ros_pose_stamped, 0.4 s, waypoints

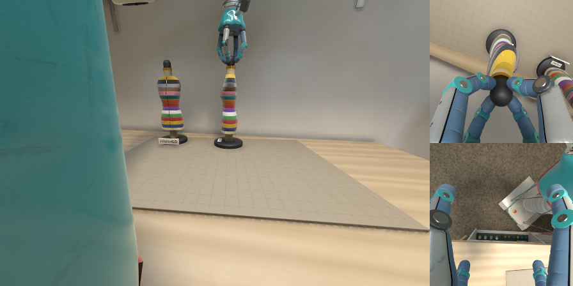R 312 -221 369, -28 -20 -94, -9 98 -19, 126, tips 0 -73 123, 72 0 123, 0 72 123, -72 0 123. L 479 491 301, 0 0 -100, -90 -44 0, 22, tips 0 18 122, 18 0 122, 0 -18 122, -18 0 122. Base. Head 56 18. Camera 131 77 189, 54 78 -31, 82 -57 0
right_pose: {position: {x: 0.3122, y: -0.2209, z: 0.3687}, orientation: {x: 0.032, y: -0.984, z: 0.099, w: 0.147}}
right_gripper: {position: 0.1261}
right_thumb: {thumb_x: 0.0000, thumb_y: -0.0725, thumb_z: 0.1232}
right_index: {index_x: 0.0724, index_y: 0.0000, index_z: 0.1233}
right_middle: {middle_x: 0.0000, middle_y: 0.0724, middle_z: 0.1233}
right_ring: {ring_x: -0.0724, ring_y: 0.0000, ring_z: 0.1233}
left_pose: {position: {x: 0.4788, y: 0.4912, z: 0.3011}, orientation: {x: 0.849, y: -0.528, z: -0.002, w: 0.002}}
left_gripper: {position: 0.0221}
left_thumb: {thumb_x: 0.0000, thumb_y: 0.0178, thumb_z: 0.1219}
left_index: {index_x: 0.0179, index_y: 0.0000, index_z: 0.1221}
left_middle: {middle_x: 0.0000, middle_y: -0.0176, middle_z: 0.1222}
left_ring: {ring_x: -0.0176, ring_y: 0.0000, ring_z: 0.1221}
base: {forward: 0.0000, left: 0.0000, turn_left: 0.000}
head: {pan: 0.969, tilt: 0.318}

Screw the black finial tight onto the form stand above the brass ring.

right_pose: {position: {x: 0.3118, y: -0.2211, z: 0.3685}, orientation: {x: 0.032, y: -0.984, z: 0.099, w: 0.147}}
right_ring: {ring_x: -0.0723, ring_y: 0.0000, ring_z: 0.1233}
left_pose: {position: {x: 0.4784, y: 0.4910, z: 0.3007}, orientation: {x: 0.770, y: -0.638, z: -0.002, w: 0.001}}
left_gripper: {position: 0.0098}
left_thumb: {thumb_x: 0.0000, thumb_y: 0.0142, thumb_z: 0.1204}
left_index: {index_x: 0.0123, index_y: 0.0000, index_z: 0.1200}
left_middle: {middle_x: 0.0000, middle_y: -0.0117, middle_z: 0.1202}
left_ring: {ring_x: -0.0122, ring_y: 0.0000, ring_z: 0.1201}
base: {forward: 0.0002, left: 0.0000, turn_left: 0.000}
head: {pan: 0.967, tilt: 0.320}
